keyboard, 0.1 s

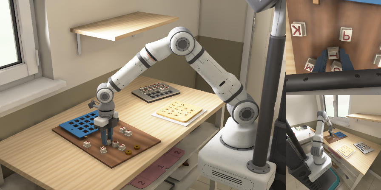R -157 804 1355, -1 100 0, 56 0 83, 29. Base. Camera 834, 0 40 92, 100 0 0

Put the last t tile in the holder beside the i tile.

> x29
